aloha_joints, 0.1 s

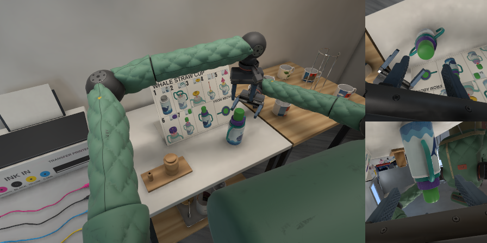R joints 84 44 -91 82 -16 103 -99, 746 -190 123, -78 60 -17, -61 -79 0, 100. L joints 104 16 -84 98 104 -97 -105, 681 -138 256, 0 0 -100, 17 99 0, 60. Torso joints 498. Base. Camera 21 143 744, 74 -4 -67, -9 -100 -3
[1.807, 0.273, -1.462, 1.719, 1.814, -1.701, -1.833, 0.54, 1.465, 0.765, -1.590, 1.426, -0.277, 1.790, -1.727, 0.90, 0.498, 0.000, 0.000, 0.000]

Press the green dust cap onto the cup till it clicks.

done
